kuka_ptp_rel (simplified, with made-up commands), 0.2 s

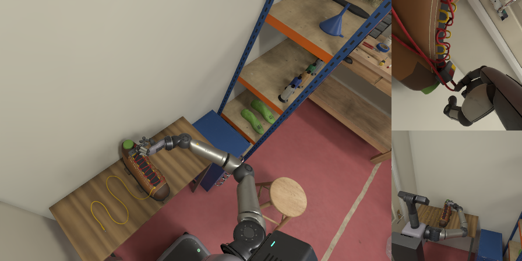R joints 55 54 126 87 152 35 10, 627 -114 231, 92 39 0, -39 92 1, 5, tips 14 27 90, 15 52 92, 6 37 62, -8 34 55. Torso joints 783. Base. Camera 251 88 1043, 27 -46 -84, -68 -71 17

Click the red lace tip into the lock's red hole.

PTP_REL {A1 -0.11, A2 0.17, A3 0.03, A4 0.38, A5 0.00, A6 -0.21, A7 0.02}
GRIP(4.3)
